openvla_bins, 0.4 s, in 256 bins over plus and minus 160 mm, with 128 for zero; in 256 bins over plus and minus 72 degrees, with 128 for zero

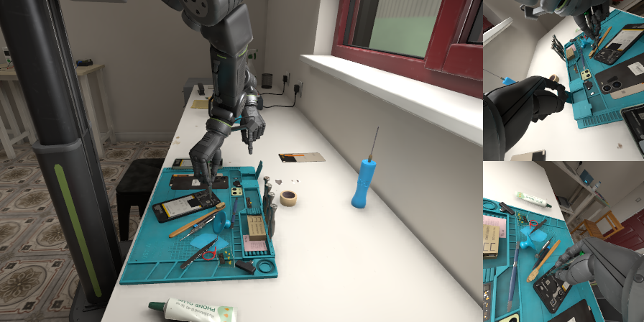R -79 47 673, 2 90 43, -65 34 -68, 1, tips 11 33 104, 21 47 106, 5 44 104, -8 34 52, -18 34 47. L 19 -51 850, -8 89 44, -38 -43 82, 0, tips 28 -65 79, 24 -89 104, 5 -33 54, -8 -32 49, -18 -31 46. Base. Camera 1180, 2 -89 -45

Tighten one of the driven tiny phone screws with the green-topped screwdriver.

128 128 129 127 167 148 0 128 128 128 128 128 128 128 128 128 128 128 128 128 128 128 128 128 128 128 128 128 0 128 128 128 128 128 128 128 128 128 128 128 128 128 128 128 128 128 128
